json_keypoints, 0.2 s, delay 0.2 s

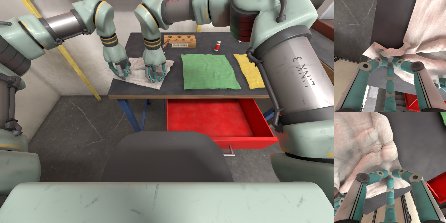R 553 51 818, 1 0 -100, -95 -31 -1, 12, tips 0 -14 146, 12 7 147, -12 7 147. L 575 212 818, 0 0 -100, 74 -67 0, 12, tips 0 14 146, 12 -7 147, -12 -7 146. Base. Head 0 55. Camera 112 -2 1188, 56 0 -83, 0 -100 0
{"right": {"points": [552.4, 50.5, 938.1, 568.3, 55.9, 818.2, 537.7, 46.1, 818.0], "thumb": [0.0, -14.4, 146.2], "index": [12.0, 6.9, 146.5], "middle": [-12.1, 6.8, 146.6]}, "left": {"points": [574.5, 212.1, 937.9, 586.9, 201.5, 817.9, 563.0, 223.0, 817.8], "thumb": [0.0, 14.1, 146.5], "index": [12.1, -6.9, 147.0], "middle": [-12.3, -7.1, 146.2]}, "base": [0.0, 0.0, 0.000], "head": [-0.002, 0.961]}

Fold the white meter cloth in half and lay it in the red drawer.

{"right": {"points": [551.8, 51.3, 935.8, 567.9, 56.8, 815.9, 536.9, 46.8, 815.7], "thumb": [0.0, -14.5, 146.2], "index": [12.7, 7.0, 146.5], "middle": [-12.5, 7.2, 146.6]}, "left": {"points": [574.3, 212.2, 935.4, 586.9, 201.4, 815.4, 562.5, 223.4, 815.3], "thumb": [0.0, 13.9, 146.8], "index": [12.3, -7.1, 147.1], "middle": [-12.5, -7.1, 146.2]}, "base": [0.1, 0.1, 0.000]}
